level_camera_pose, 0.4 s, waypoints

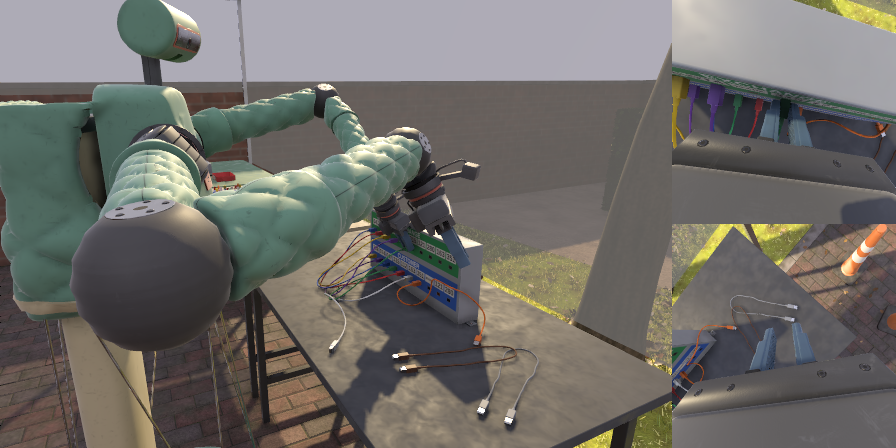R 216 275 733, 49 87 -9, -19 0 -98, 24. L 206 429 1245, 45 87 21, 42 0 -91, 13. Base. Camera 590, 0 28 96, 100 2 0
R554569433549587491481500402024 L551607561545587521542500409013 B500500500

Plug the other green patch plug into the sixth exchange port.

L551607561545587521542500409024
